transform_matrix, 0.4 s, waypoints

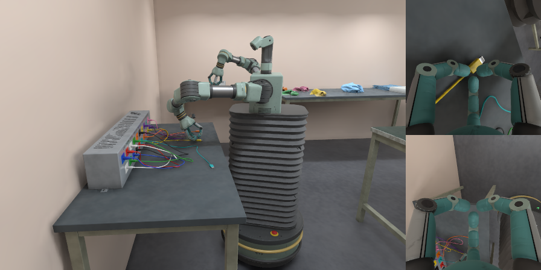R 423 -412 267, 36 -13 -93, -87 31 -38, 13, tips 0 -14 132, 12 7 132, -13 8 133. L 401 163 16, -52 -11 -85, -83 -18 53, 13, tips 0 14 133, 13 -7 132, -12 -7 132. Base. Camera 11 1543 487, 24 -92 -30, -97 -24 -2
right matrix: -0.338 -0.871 0.355 0.423 -0.941 0.313 -0.129 -0.412 0.002 -0.378 -0.926 0.267; gripper: 0.013; thumb: 0.000 -0.014 0.132; index: 0.012 0.007 0.132; middle: -0.013 0.008 0.133
left matrix: 0.207 -0.828 -0.521 0.401 -0.978 -0.176 -0.109 0.163 -0.002 0.532 -0.847 0.016; gripper: 0.013; thumb: 0.000 0.014 0.133; index: 0.013 -0.007 0.132; middle: -0.012 -0.007 0.132
base: 0.000 0.000 0.000

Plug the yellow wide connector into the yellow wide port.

right matrix: -0.338 -0.872 0.355 0.423 -0.941 0.312 -0.130 -0.412 0.003 -0.378 -0.926 0.267; thumb: 0.000 -0.015 0.132; middle: -0.012 0.008 0.133
left matrix: 0.208 -0.828 -0.520 0.401 -0.978 -0.177 -0.109 0.163 -0.001 0.532 -0.847 0.003; gripper: 0.003; thumb: 0.000 0.009 0.133; index: 0.009 -0.005 0.133; middle: -0.008 -0.005 0.133
